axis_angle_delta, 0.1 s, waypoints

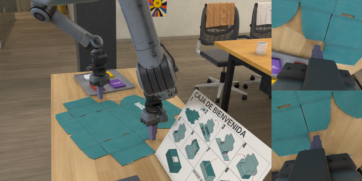R 297 -157 26, 0 0 -100, 99 -15 0, 0. L 362 294 27, 0 0 -100, -99 15 0, 0. Base. Camera -457 -859 706, 62 66 -42, 74 -68 2

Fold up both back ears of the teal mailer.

right position: -0.1 0.0 -1.0; gripper: 0.0
left position: -0.1 0.1 -1.1; rotation: 0.91 -0.41 0.04 0.3; gripper: 0.0
base: 0.1 0.0 0.0
